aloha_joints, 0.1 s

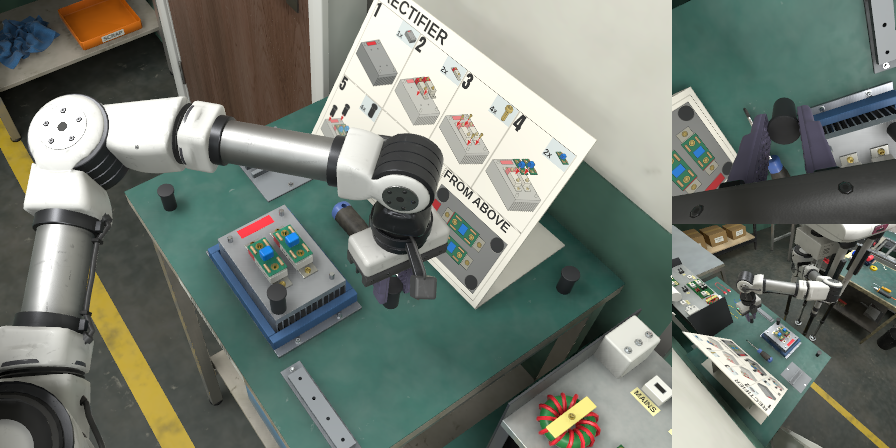R joints -73 107 82 109 71 92 48, 677 127 131, 0 0 -100, -100 -9 0, 25. Torso joints 599. Base. Camera 429 -288 906, 23 55 -80, 93 -38 0
[-1.280, 1.868, 1.424, 1.906, 1.243, 1.610, 0.832, 0.23, 0.599, 0.000, 0.000, 0.000]

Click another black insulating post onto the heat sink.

[-1.412, 1.861, 1.409, 1.930, 1.242, 1.627, 0.866, 0.15, 0.599, 0.000, 0.000, 0.000]
